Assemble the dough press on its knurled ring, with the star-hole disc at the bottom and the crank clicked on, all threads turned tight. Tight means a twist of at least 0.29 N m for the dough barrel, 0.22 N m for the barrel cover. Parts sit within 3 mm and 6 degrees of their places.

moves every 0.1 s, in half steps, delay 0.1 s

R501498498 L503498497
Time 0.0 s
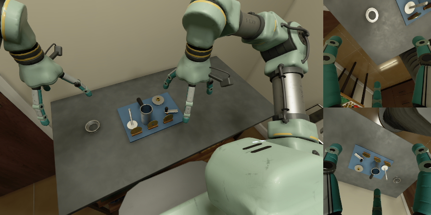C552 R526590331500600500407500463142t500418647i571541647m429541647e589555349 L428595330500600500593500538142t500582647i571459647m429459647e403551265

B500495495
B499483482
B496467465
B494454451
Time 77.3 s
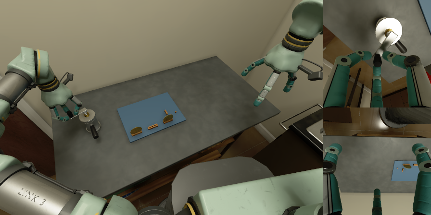C552 R591590345500600499400500505142t500418647i571541647m429541647e656556333 L415630342500600500596500529026t500521646i519489646m482489646e418570272

L503484497
L504470501
L507460504t500496500i497502500m503502500
L517460511i496502500m504502500
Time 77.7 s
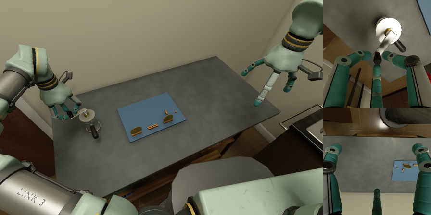C552 R591590345500600499400500505142t500418647i571541647m429541647e656556333 L415628343500600500596500529026t500521646i519489646m482489646e419569272

L523470516t500495500m504502500
L531484522t500495500i496502500m504502500
L533492527t500496500i496502500m504502500
L536496529t500495500i496502500m504503500
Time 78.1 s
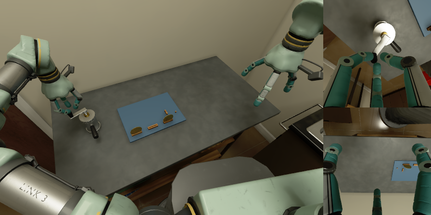C552 R591590345500600499400500505142t500418647i571541647m429541647e656556333 L419623346500600500596500529015t500515646i514491646m486492646e420566274

L534500528t500495500i496503500m504503500
L529510521i496503500m504503500
L523524513t500495500i496503500m504502500
L515536507t500495500i496502500m505502500
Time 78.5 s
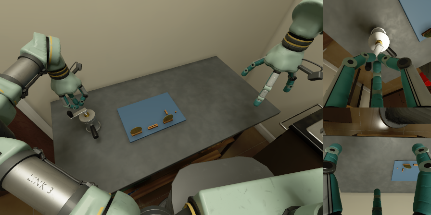C552 R591590345500600499400500505142t500418647i571541647m429541647e656556333 L424625350500600499596500529004t500509646i510494647m491495647e422566279

L507544504t500495500i496502500m505502500
L503542500i495503500m504503500
L501536498t500496498i495503497m505504497
L503528497t500494497i494504496m507505496
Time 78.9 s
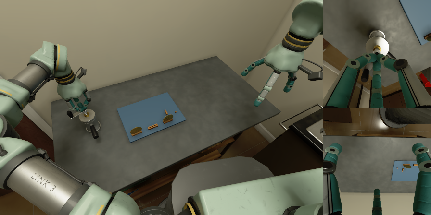C552 R591590345500600499400500505142t500418647i571541647m429541647e656556333 L425632351500600499596500529000t500507648i507496648m493495648e422569281

L503530497i494504496
L501534498t500480488i477514483m523514483
L500534500t500468476i463522463m537522463
L498534499t500462467i457525448m542526448
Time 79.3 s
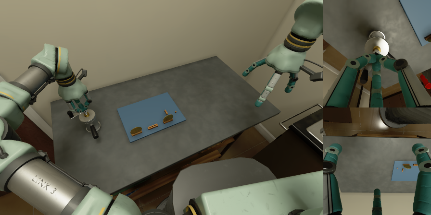C552 R592590344500600500400500505142t500418647i571541647m429541647e656556333 L425632351500600501596500529000t500504646i506496646m495495646e422570281

Li458525449
Lt500464468
Lm541526450
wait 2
L495524496
L495512496
L497490497
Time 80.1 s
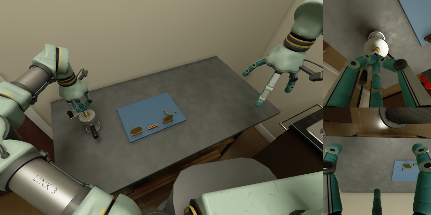C552 R592590344500600499400500505142t500418647i571541647m429541647e655556333 L426633351500600501596500529000t500503645i505495646m496495646e422571281

L497466497
L500436497e510462500
L502408494t500465469i459525451m540526451
L504396493t500479482i470519470m529520470
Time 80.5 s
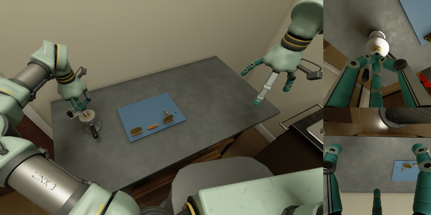C552 R591590345500600499400500505142t500418647i571541647m429541647e656556333 L425629352500600499596500529000t500503646i505496646m496495646e423568281

L505400494t500508497i499502494m500503494
L503418497t500526501i524487501m475488501
L503440500t500530502i527484502m472484502
L500466500t500526502
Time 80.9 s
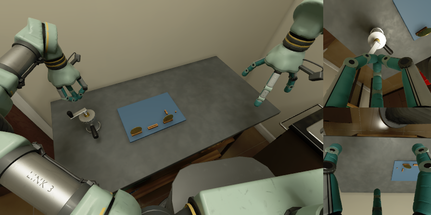C552 R591590344500600499400500505142t500418647i571541647m429541647e656556333 L425613351500600500596500529005t500512644i509496643m492496643e425560280

hold
hold
hold
hold
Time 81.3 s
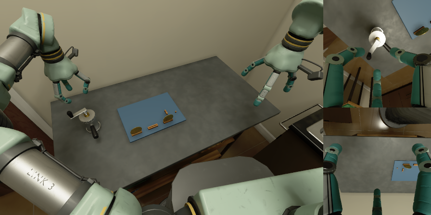C552 R591590345500600499400500505142t500418647i571541647m429541647e656556333 L425610351500600500596500529059t500538646i532482647m468481647e426558281

hold
hold
hold
hold
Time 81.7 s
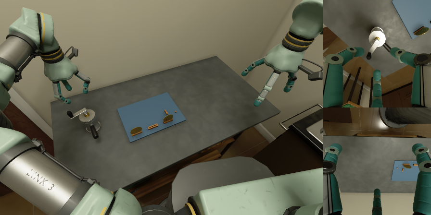C552 R591590345500600499400500505142t500418647i571541647m429541647e656556333 L425609351500600500596500529060t500538646i533481647m467481647e426558281

hold
hold
hold
hold
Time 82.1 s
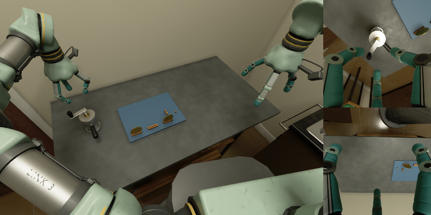C552 R591590345500600499400500505142t500418647i571541647m429541647e656556333 L425610351500600500596500529060t500538646i533481647m467481647e426558281

done
